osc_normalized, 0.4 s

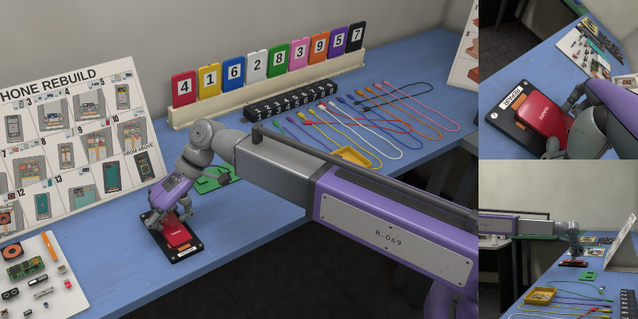R 689 -159 22, 0 0 -100, 64 77 0, 19, tips 17 20 105, 17 75 105, 7 33 70, -8 28 65, -17 31 56. Base. Camera 363 553 851, 18 -75 -63, -96 -26 3

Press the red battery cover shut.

[-0.002, 0.002, 0.024, 0.000, 0.000, 0.000, 0.48, -0.006, -0.025, 0.014, -0.006, 0.025, 0.012, 0.000, 0.000, 0.020, -0.002, 0.000, 0.010, -0.003, 0.000, 0.009, 0.000, 0.000, 0.000]
